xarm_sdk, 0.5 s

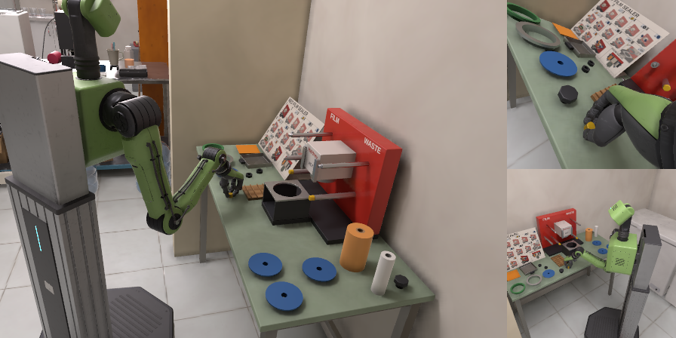R 478 -206 16, 0 0 -100, 98 -19 0, 9, tips 15 33 124, 24 55 126, 6 58 125, -10 40 61. Base. Camera -576 -957 775, 76 47 -44, 56 -83 8
arm.set_servo_cartesian([478.4, -205.9, 16.1, -179.9, -0.1, 78.9])
arm.set_gripper_position(78)
arm.move_thumb(15.3, 32.9, 123.9)
arm.move_index(23.8, 55.0, 126.1)
arm.move_middle(6.4, 58.4, 125.2)
arm.move_ring(-9.9, 40.3, 61.3)
base.move(0.0, 0.0, 0.0)

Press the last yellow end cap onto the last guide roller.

arm.set_servo_cartesian([478.3, -206.2, 28.3, -180.1, 0.5, 79.4])
arm.set_gripper_position(0)
arm.move_thumb(16.2, 43.9, 120.5)
arm.move_index(22.1, 48.0, 123.8)
arm.move_middle(6.1, 52.5, 123.0)
arm.move_ring(-9.9, 41.3, 57.3)
